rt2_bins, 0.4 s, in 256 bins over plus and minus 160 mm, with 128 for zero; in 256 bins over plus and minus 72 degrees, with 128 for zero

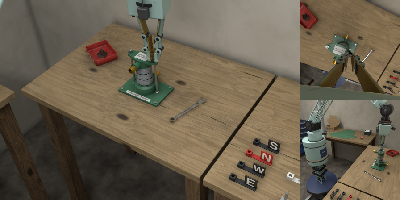R 860 -43 188, 0 0 -100, 24 -97 0, 12. Camera -50 -754 997, 58 48 -66, 58 -81 -8

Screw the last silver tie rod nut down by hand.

0 128 128 129 128 127 126 223
